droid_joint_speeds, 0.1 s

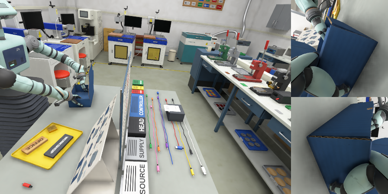R joints 83 52 -107 99 2 -14 43, 539 -96 871, 65 2 -76, -3 100 0, 4, tips 11 29 104, 16 45 103, 4 47 104. L joints 36 48 -43 103 78 -45 -31, 501 123 870, 44 -10 -89, -17 97 -20, 5, tips 13 -31 103, 17 -48 102, 5 -48 105. Torso joints 275. Base. Camera 921 -1039 1538, 7 86 -51, 99 -2 11

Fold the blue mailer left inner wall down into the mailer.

[0.00, 0.00, 0.00, 0.00, 0.00, 0.00, 0.00, 1.00, 0.000, 0.000, 0.000, 0.000, 0.000, 0.000, 0.000, 0.000, 0.000, -0.06, 0.04, 0.04, -0.04, 0.25, 0.19, -0.36, 1.00, 0.000, 0.000, 0.000, 0.000, 0.000, 0.000, 0.000, 0.000, 0.000, 0.000, 0.000, 0.000, 0.00]
